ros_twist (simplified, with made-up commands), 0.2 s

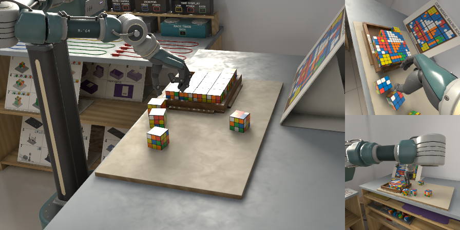R 451 -207 97, -1 0 -100, 72 69 -1, 51, tips 15 14 124, 23 80 125, 7 80 126, -10 40 66, -21 39 60. Base. Camera 942 -1360 657, -35 82 -46, 93 36 -6

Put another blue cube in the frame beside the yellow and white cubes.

twist: {linear: {x: 0.043, y: -0.266, z: -0.001}, angular: {x: 0.00, y: 0.00, z: -1.40}}
gripper: {position: 0.051}
thumb: {thumb_x: 0.000, thumb_y: 0.000, thumb_z: 0.000}
index: {index_x: 0.000, index_y: 0.000, index_z: 0.000}
middle: {middle_x: 0.000, middle_y: 0.000, middle_z: 0.000}
ring: {ring_x: 0.000, ring_y: 0.000, ring_z: 0.000}
little: {little_x: 0.000, little_y: 0.000, little_z: 0.000}
cmd_vel: {linear: {x: 0.000, y: 0.000}, angular: {z: 0.00}}
